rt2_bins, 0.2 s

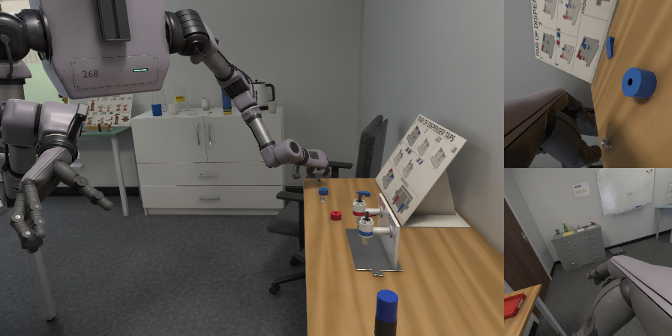R 455 -211 290, 68 29 -67, 38 -93 -2, 96, tips 15 -12 123, 26 105 124, 5 106 125, -16 106 122, -40 102 103. L 50 732 45, -47 51 -73, -56 -80 -20, 15, tips 15 -25 124, 22 -67 126, 5 -43 74, -11 -40 66, -27 -38 59. Base. Camera 1054 -288 525, -78 55 -30, 58 81 -5

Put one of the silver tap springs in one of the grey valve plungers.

0 128 128 128 128 128 128 0 128 128 128 128 128 128 128 128 128 128 128 128 128 128 128 127 129 126 128 128 128 216 128 128 128 128 128 128 128 128 128 128 128 128 128 128 128 128 128 128
